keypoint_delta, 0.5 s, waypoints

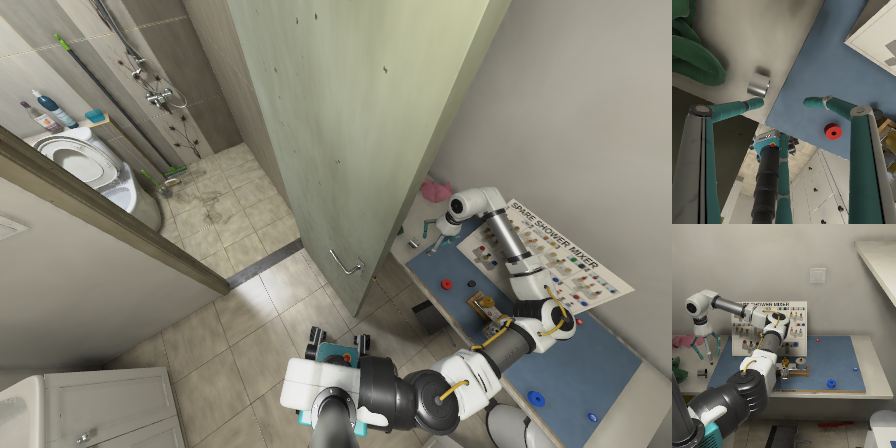R 396 854 402, -1 100 -1, 50 0 -86, 69, tips 0 -41 199, 36 20 199, -36 20 199. Base. Camera 1832, -1 86 51, 100 1 0

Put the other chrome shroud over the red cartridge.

R448548563476499489524501516t500500500i500500500m500500500 B500500500
